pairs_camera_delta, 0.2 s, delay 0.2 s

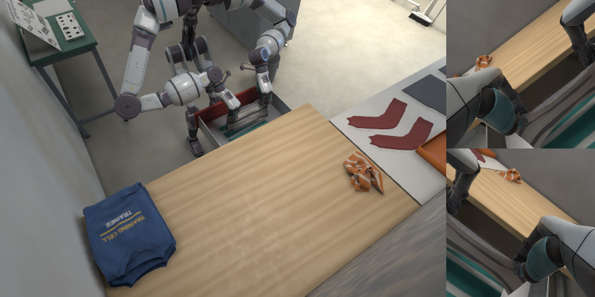R 57 -174 1498, 8 63 77, 63 57 -53, 0, tips 20 44 154, 31 60 154, 6 60 154. L 226 -262 1557, 5 65 76, -39 -69 61, 0, tips 20 -43 154, 29 -61 154, 5 -60 154. Base. Camera 1971, 0 -56 -83

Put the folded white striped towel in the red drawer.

R: position x=-19 y=-12 z=+36 rotation rx=+6.0 ry=-4.1 rz=+2.7 thumb thumb_x=+4 thumb_y=+31 thumb_z=-12 index index_x=-3 index_y=-18 index_z=-8 middle middle_x=+1 middle_y=-9 middle_z=-5 | L: position x=-19 y=-12 z=+37 rotation rx=+6.9 ry=-2.5 rz=+1.7 thumb thumb_x=+4 thumb_y=-31 thumb_z=-12 index index_x=+0 index_y=+20 index_z=-9 middle middle_x=+2 middle_y=+9 middle_z=-5 | base forward=+0 left=+0 turn_left=+0.0
